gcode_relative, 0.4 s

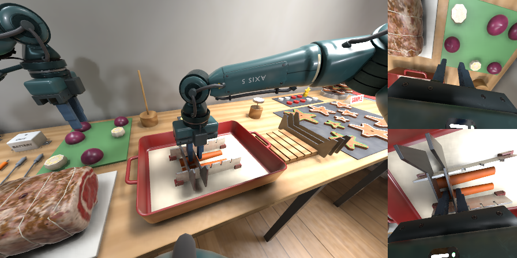R 397 -23 48, 0 1 -100, 26 -97 -1, 18. L 447 301 152, 0 0 -100, 97 24 0, 29. Base. Head -3 34. Camera 117 -5 338, 82 -5 -56, -5 -100 0

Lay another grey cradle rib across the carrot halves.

T1 G91 G1 X-0.1 Y-1.0 Z18.9
